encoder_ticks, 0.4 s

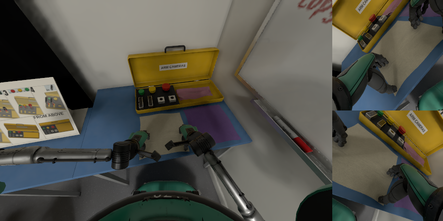R joints -10 16 -28 129 -10 -74 26, 356 -88 777, -1 -1 -100, 99 12 -1, 77, tips 15 1 125, 21 92 126, 4 93 125, -13 93 122, -28 94 107. L joints 57 56 -100 135 7 -73 87, 322 105 778, -2 1 -100, -99 15 2, 76, tips 15 -1 124, 21 -92 125, 4 -92 125, -13 -93 122, -28 -94 107. Torso joints 268. Base. Head 0 46. Camera 122 0 1315, 62 0 -78, 0 -100 0
1930,2228,1729,3511,1933,1203,2347,77,15,1,125,21,92,126,4,93,125,-13,93,122,-28,94,107,2698,2686,907,3580,2125,1219,3041,76,15,-1,124,21,-92,125,4,-92,125,-13,-93,122,-28,-94,107,268,0,0,2048,2048,2571

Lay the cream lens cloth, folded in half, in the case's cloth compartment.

1928,2229,1729,3498,1932,1218,2351,77,15,1,125,21,92,126,4,93,126,-13,93,121,-28,94,107,2686,2680,902,3568,2106,1225,3048,76,15,-1,124,21,-92,125,4,-92,126,-13,-93,122,-28,-95,107,268,0,0,2048,2048,2570
